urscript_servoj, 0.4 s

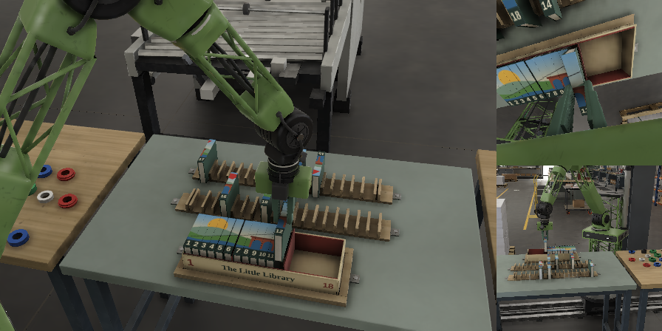R joints 11 34 114 -5 36 -43, 742 -148 147, -5 -4 -100, 59 -81 0, 18. Torso joints 640. Base. Camera 199 -758 933, 48 64 -61, 77 -63 -6
servoj([0.1955, 0.5863, 1.9819, -0.0873, 0.6206, -0.7533])
rq_move(210)
set_torso([0.640])
set_base([0.000, 0.000, 0.0000])

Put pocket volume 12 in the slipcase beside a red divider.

servoj([0.1934, 0.6130, 1.9908, -0.0913, 0.5866, -0.7467])
rq_move(232)
set_base([0.000, 0.000, 0.0001])
